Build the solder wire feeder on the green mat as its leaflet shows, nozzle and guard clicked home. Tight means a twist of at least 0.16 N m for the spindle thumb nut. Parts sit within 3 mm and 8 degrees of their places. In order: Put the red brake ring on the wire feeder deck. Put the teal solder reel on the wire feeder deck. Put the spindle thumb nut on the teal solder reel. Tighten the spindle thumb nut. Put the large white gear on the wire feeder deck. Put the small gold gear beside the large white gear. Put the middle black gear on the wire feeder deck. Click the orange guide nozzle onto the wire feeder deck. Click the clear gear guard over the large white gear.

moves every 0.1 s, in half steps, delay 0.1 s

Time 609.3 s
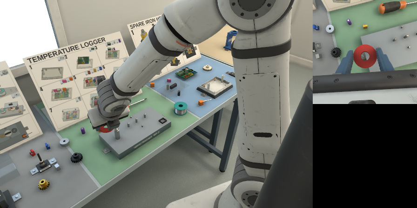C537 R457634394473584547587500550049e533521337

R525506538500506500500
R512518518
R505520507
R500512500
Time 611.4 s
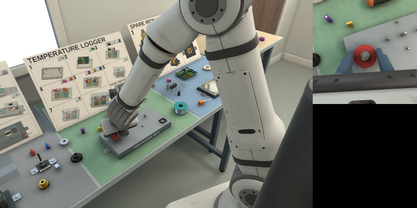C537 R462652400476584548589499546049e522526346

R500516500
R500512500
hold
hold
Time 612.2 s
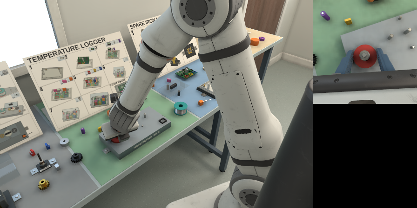C537 R462655400475584548589500546055e519527348

hold
hold
R506480489
R516456476500502498510
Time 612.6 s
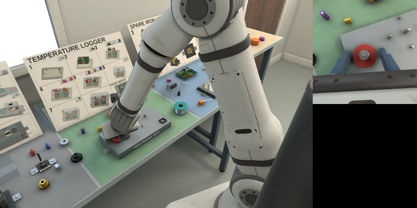C537 R462655400475584548589500546064e519527347

R538432475500508500500
R562428489500514500500
R586442523500522500500
R603464553500528500500
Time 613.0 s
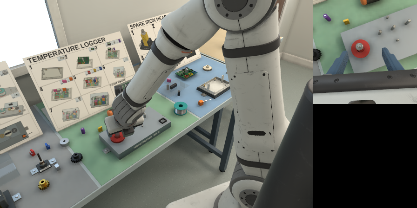C537 R469643396478584550591499541074e533521339

R608486574500532500500
R611496581500534498500
R609498583500536498500
R609500585502538500500
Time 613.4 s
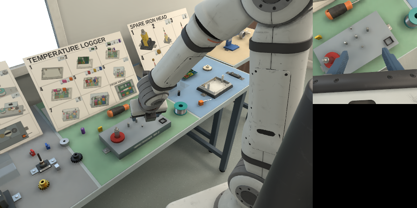C537 R491639409489584553598500521074e543519338

R607508586502536500500
R600518587500534498500
R585534585500530498500
R566548576502524498500
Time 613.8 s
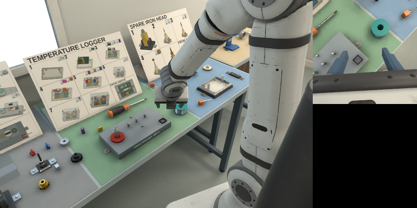C537 R513640426502584554600500496074e544520344

R542550559502516498500
R522542542502510500500
R507524521
R501510508
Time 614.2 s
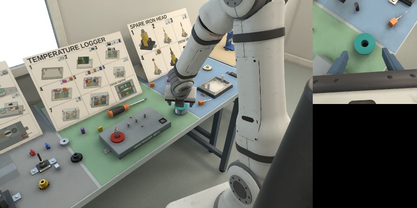C537 R522650439509584554599500483074e540524359

R500500500
hold
R500502502
R501514508
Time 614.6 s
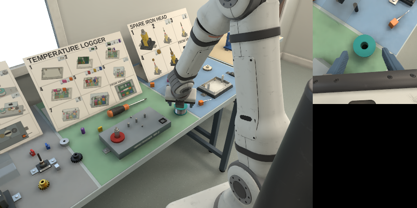C537 R523651439509584554599500483074e539525361

R502528516
R503538523
R504540527
R505534523
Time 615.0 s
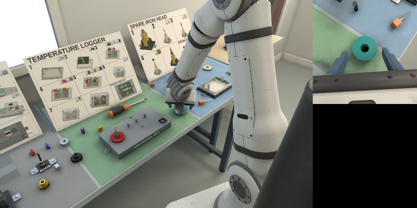C537 R523656442509584554599500483074e537528366

R504528517
R502518512
R501512508
R501506504
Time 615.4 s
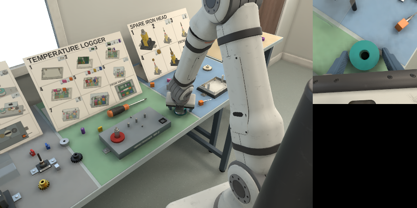C537 R524662446509584554599500483074e535531374

hold
R500502500498500500500
R500502500498500500460
R500502500500500500460
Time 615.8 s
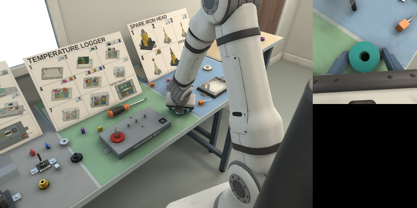C537 R524663447510584554599500483074e535532374

R500502500500500500460
hold
R500502502500500500460
R500502502500500500460
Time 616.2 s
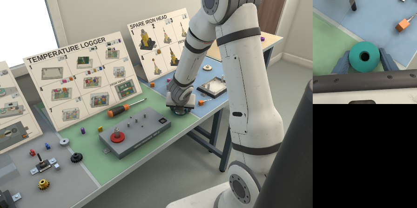C537 R524663447510584554599500483057e535532374

R500502502500500500490
R500502500500500500490
R500502500500500500490
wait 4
R500474500
R496446499500498500500
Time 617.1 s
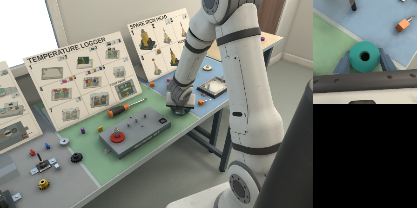C537 R524663447510584553599500483056e535532374

R482418487500492500500
R460408470500486500500
R431420447500478500500
R409442430500472500500
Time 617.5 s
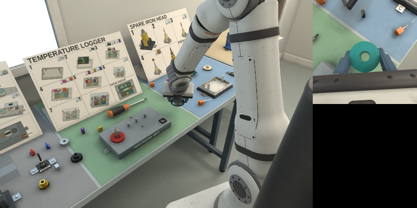C537 R518646443506584554599500490056e539525361

R396464422500466500500
R391474419500464500500
R391480417500462500500
R391482415500462500500
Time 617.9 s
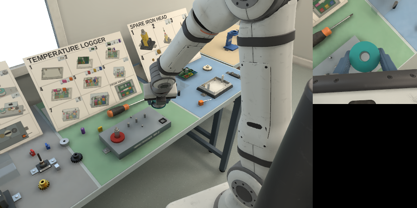C537 R497639427493584554599499513056e540521348

R391482415500464502500
R391482417498468502500
R398486422498472502500
R411492430500476500500
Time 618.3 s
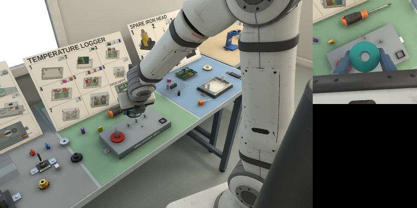C537 R474635410481584551593499537056e538520341

R433502448500484500500
R455512465500492502500
R476520482498496502500
R491520493
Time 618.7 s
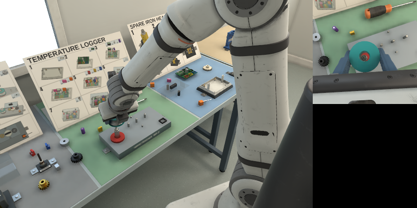C537 R462637401475584549589500546056e534521340

R498512498
hold
hold
R502510500
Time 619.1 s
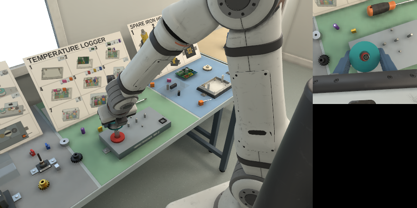C537 R461639400475584548589500546056e531522341

R504520501
R502526500502500498500
R502526498
R500526498500500500500
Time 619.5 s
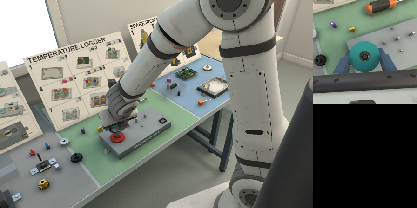C537 R462643400476584549589499546056e529523342

R500526500
R500526500
R502524500
R502522498
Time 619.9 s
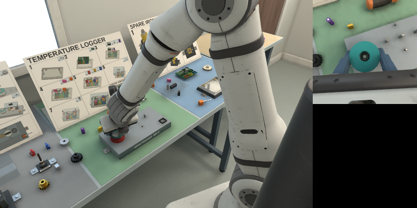C537 R462649400476584548589499546056e524524345

R502520500
R500518500
R500512500
R500506498
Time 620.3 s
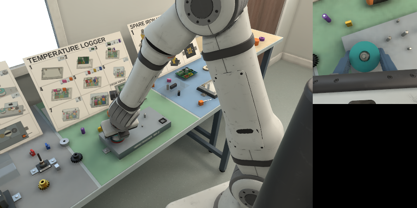C537 R462653401476584548589499546056e521526347

R502502498
hold
hold
R500498500500500500500
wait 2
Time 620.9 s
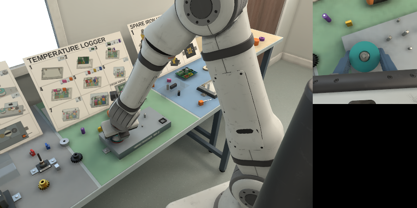C537 R462653400475584548589500546056e520526347

hold
R500500500500500500514
hold
hold
hold
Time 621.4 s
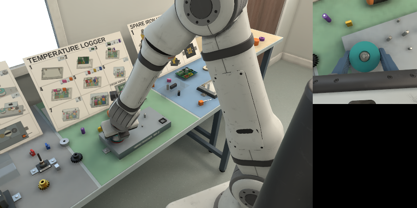C537 R462653400475584548589500546064e520526347

hold
hold
R508480489
R511462477500502498500
R502446472498510498500
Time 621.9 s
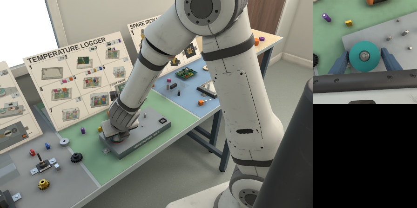C537 R462652400475584548589500546070e522526346

R488444474494518497500
R468454481488528496478
R449472492484540496500
R435490503480550495500
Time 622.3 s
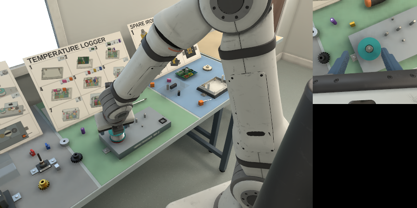C537 R460641395483586548594499535070e527523340

R434500507478552497500
R439500505478552499500
R443502504480552501500
R443504504479552503500
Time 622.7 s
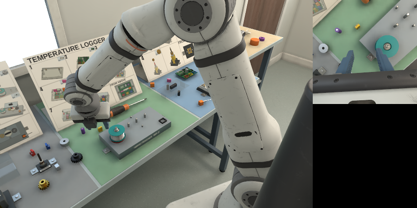C537 R447640396501593538600500499048e514529345

R443502506481550505500
R442502508481550505500
R440504507483552508500
R438508507482552510500
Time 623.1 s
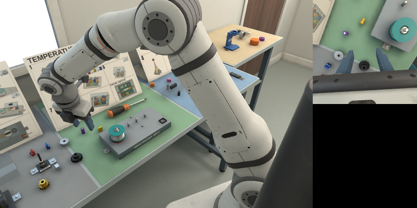C537 R434640397509597522593499463048e502537351

R434512507484550512500
R432524508484550514500
R434538509486550516500
R446548508490542515500
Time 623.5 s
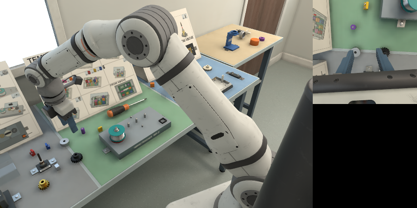C537 R421643398507599507573499431048e492546357

R467550503493528509500
R486540500497516506500
R494520501499506504500
R500504500
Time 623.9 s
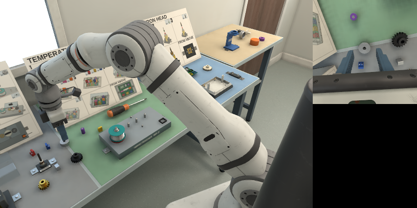C537 R413653399501600500555500417048e487554361

hold
hold
hold
R496516497
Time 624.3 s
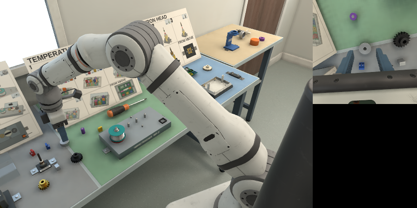C537 R413653399500600500555500416048e487554361

R494534497
R496544497
R500538498
R500528498
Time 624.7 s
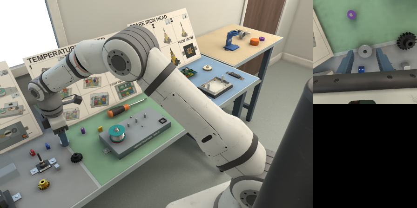C537 R412660399500600500555500416048e485556362

R500518500
R500510500
hold
hold
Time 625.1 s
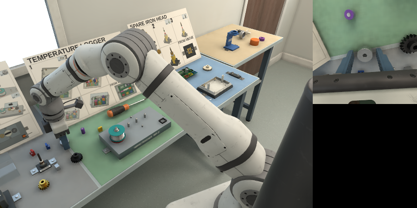C537 R412664399500600500555500416048e484558362

R500500500500500500460
R500500500500500500460
R500500500500500500460
R500498500500500500460
hold
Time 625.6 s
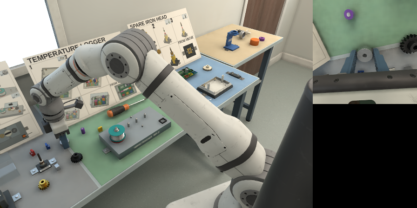C537 R412664399500600500555500416031e483558362

hold
hold
hold
R500474500
R502446500500504500500
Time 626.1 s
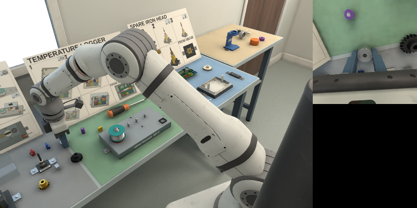C537 R412663399500600500555500416030e483558362

R514424500500520500500
R528422500500540500500
R542434500500552500500
R551448499500556500500
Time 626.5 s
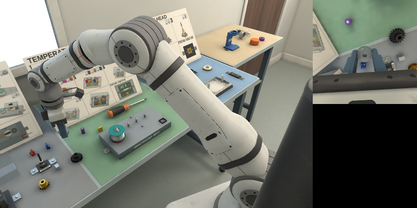C537 R416649399500600501538501407030e489551360

R555464500498558500500
R552470502498558500500
R552476502500558500500
R551478499500558500500
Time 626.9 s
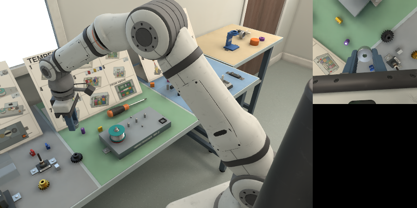C537 R427641399500600500497500400030e498542358

R553480500500558500500
R552480502500556500500
R552482502500556500500
R555482500500558500500
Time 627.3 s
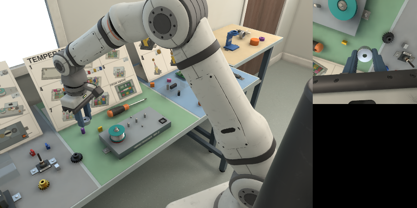C537 R438637399500600500457500410030e507535356

R557482500498558500500
R561480501498556500500
R566482502500556500500
R571484500500554498500
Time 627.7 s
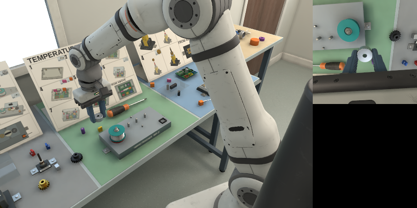C537 R450633399500600500424500435030e516530354

R563492499500542498500
R547504499500526500500
R526516500500512500500
R510518501
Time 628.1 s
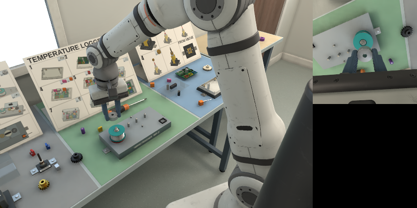C537 R462633399500600500409500458030e524526351

R500514500
hold
hold
hold
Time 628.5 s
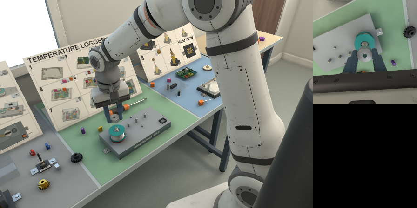C537 R462635399500600500409500458030e524526351

R500510500
R500522500
R500530500
R500530500
